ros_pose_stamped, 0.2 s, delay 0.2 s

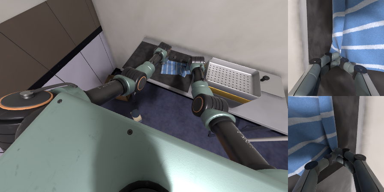R 797 -93 829, 67 4 -74, 74 -2 67, 0, tips 0 -6 145, 12 5 146, -12 7 146. L 781 99 832, 56 -3 -83, -83 -3 -56, 0, tips 0 7 146, 12 0 145, -12 -3 146. Base. Camera 114 24 1426, 42 17 -89, 37 -93 0
right_pose: {position: {x: 0.7974, y: -0.0929, z: 0.8286}, orientation: {x: 0.661, y: 0.659, z: 0.268, w: 0.240}}
right_gripper: {position: 0.0000}
right_thumb: {thumb_x: 0.0000, thumb_y: -0.0060, thumb_z: 0.1448}
right_index: {index_x: 0.0115, index_y: 0.0052, index_z: 0.1455}
right_middle: {middle_x: -0.0115, middle_y: 0.0067, middle_z: 0.1461}
left_pose: {position: {x: 0.7807, y: 0.0986, z: 0.8316}, orientation: {x: -0.682, y: 0.669, z: -0.220, w: 0.197}}
left_gripper: {position: 0.0000}
left_thumb: {thumb_x: 0.0000, thumb_y: 0.0074, thumb_z: 0.1460}
left_index: {index_x: 0.0115, index_y: 0.0002, index_z: 0.1455}
left_middle: {middle_x: -0.0115, middle_y: -0.0025, middle_z: 0.1458}
base: {forward: 0.0000, left: 0.0000, turn_left: 0.000}

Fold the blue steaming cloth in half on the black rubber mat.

right_pose: {position: {x: 0.7979, y: -0.0935, z: 0.8300}, orientation: {x: 0.661, y: 0.659, z: 0.268, w: 0.241}}
right_thumb: {thumb_x: 0.0000, thumb_y: 0.0201, thumb_z: 0.1282}
right_index: {index_x: 0.0115, index_y: -0.0147, index_z: 0.1344}
right_middle: {middle_x: -0.0115, middle_y: -0.0150, middle_z: 0.1350}
left_pose: {position: {x: 0.7806, y: 0.0985, z: 0.8308}, orientation: {x: -0.682, y: 0.669, z: -0.219, w: 0.197}}
left_thumb: {thumb_x: 0.0000, thumb_y: -0.0222, thumb_z: 0.1265}
left_index: {index_x: 0.0115, index_y: 0.0198, index_z: 0.1332}
left_middle: {middle_x: -0.0115, middle_y: 0.0177, middle_z: 0.1341}
base: {forward: -0.0002, left: 0.0000, turn_left: 0.000}
